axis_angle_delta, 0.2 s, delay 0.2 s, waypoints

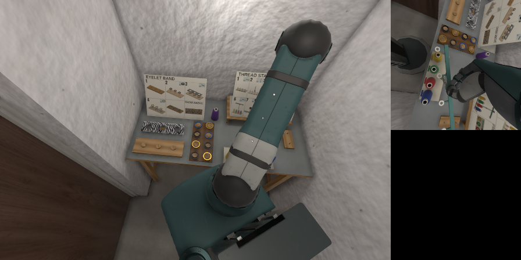R 281 -363 313, -52 -30 -80, 69 40 -60, 11, tips 15 35 123, 21 60 125, 4 61 125. Base. Camera 2 144 1073, 46 -23 -86, -44 -90 0

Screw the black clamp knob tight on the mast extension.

position: 0.0 -0.9 -0.2; rotation: 0.00 0.00 -1.00 55.6; gripper: 0.0; thumb: 0.1 0.2 -0.1; index: 0.0 -0.4 -0.2; middle: 0.0 -0.3 -0.1
base: 0.0 0.0 0.0
